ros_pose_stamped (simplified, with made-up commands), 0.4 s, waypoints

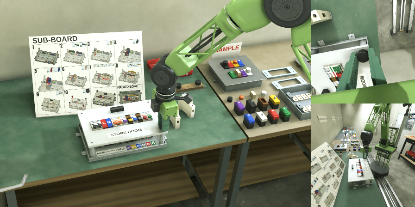R 787 107 79, 0 0 -100, -81 58 0, 22. Base. Camera 176 1213 1165, 40 -68 -61, -84 -54 5
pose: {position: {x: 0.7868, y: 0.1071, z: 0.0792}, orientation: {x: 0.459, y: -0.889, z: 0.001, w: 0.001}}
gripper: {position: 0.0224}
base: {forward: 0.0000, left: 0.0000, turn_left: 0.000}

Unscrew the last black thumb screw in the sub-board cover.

pose: {position: {x: 0.7869, y: 0.1071, z: 0.0794}, orientation: {x: 0.718, y: -0.696, z: 0.001, w: 0.001}}
gripper: {position: 0.0095}
